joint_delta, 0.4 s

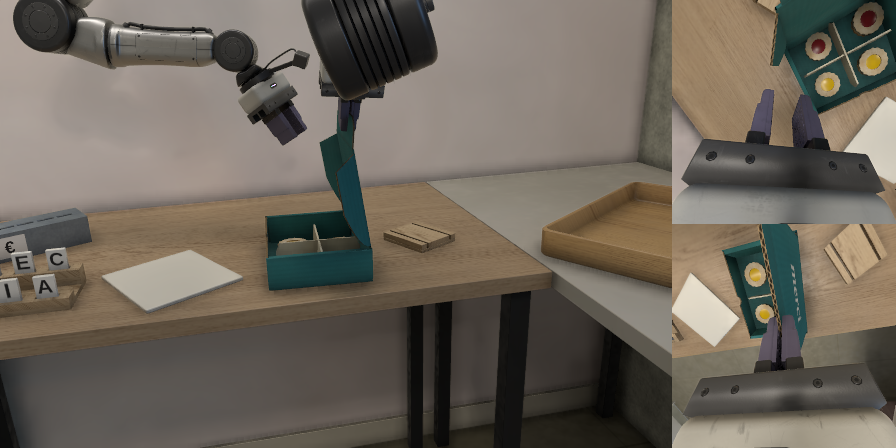R joints 7 32 -62 126 28 -81 -5, 228 -48 1048, 1 35 -94, 96 -27 -9, 2. L joints -42 12 -20 128 1 -53 -36, 190 126 1007, 46 -27 -85, -78 -59 -23, 24. Torso joints 652. Base. Camera -139 -894 1181, 35 88 -32, 92 -39 -4

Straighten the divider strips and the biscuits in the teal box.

R457493440530275502522540 L504497498497498498500499
